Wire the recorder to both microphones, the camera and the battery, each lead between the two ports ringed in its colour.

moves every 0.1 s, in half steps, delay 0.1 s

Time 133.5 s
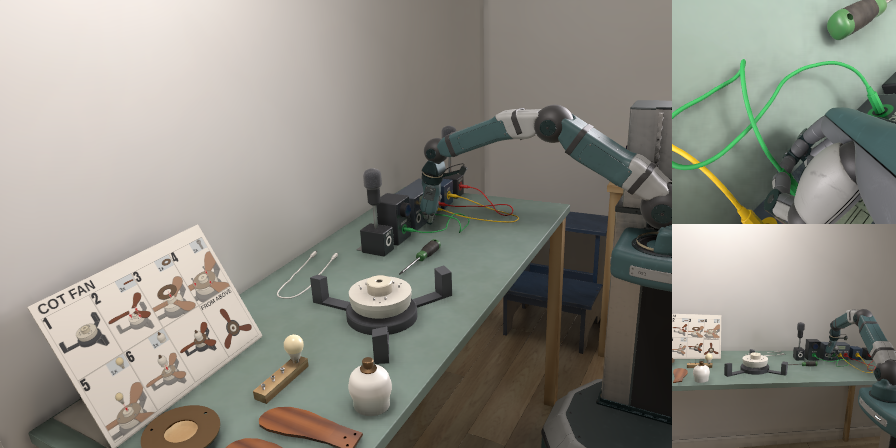C522 R563683703512576564456562435000t519538605i519553607m506546562e636601639

hold
R498502501t500509496m500500501
Rt500508497i495493495m500499502
R500500500t499502499i494499497m500499505
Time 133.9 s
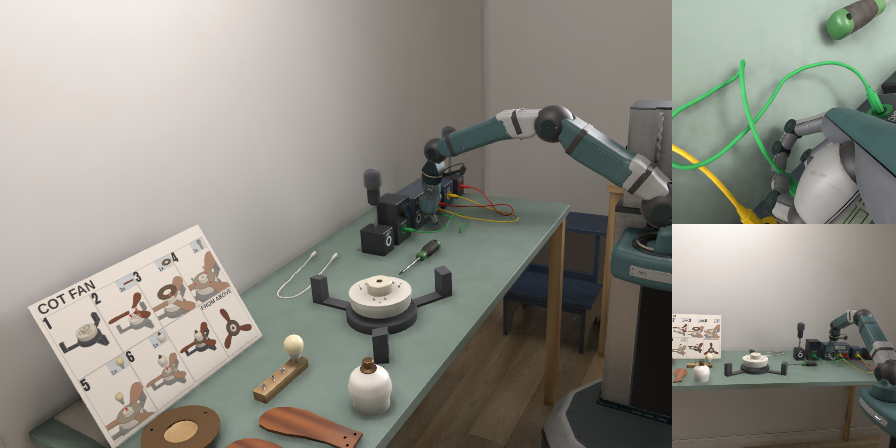C522 R563683703512576564456562435000t519537605i526552608m506546562e636601639

R501496494t499494501i494509499m500498510
R500488487t499491501i497512499m500500508
R503474478499498498500t499489501i498514500m500500506
R513462468499496498500t499492502m500500504
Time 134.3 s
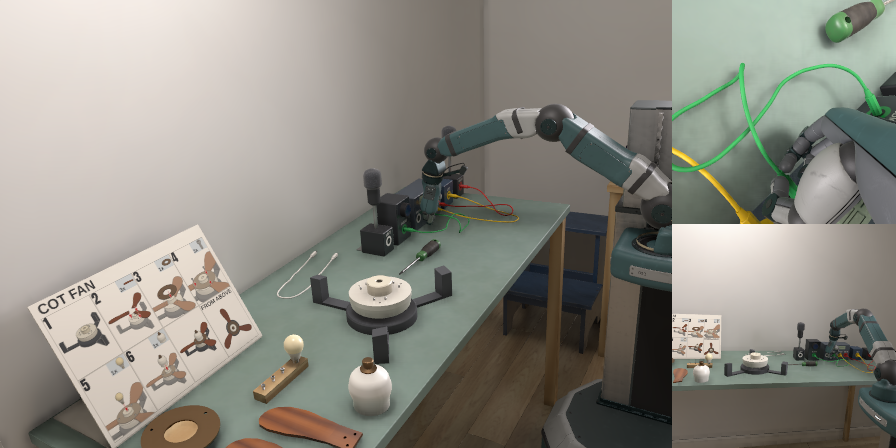C522 R563682702512576564456562435003t518533606i519559607m506543570e636600638

R528452464t500496500
R546444465i499501500
R548448474500502500500t500500499
R538462487
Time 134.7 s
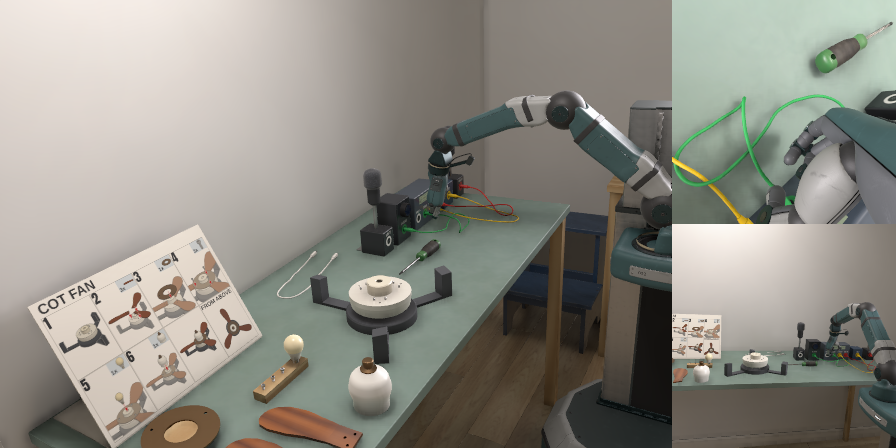C522 R569672695511576564458562434015t518526607i517569608m506543574e642589633

R521478494
hold
R503500500
hold
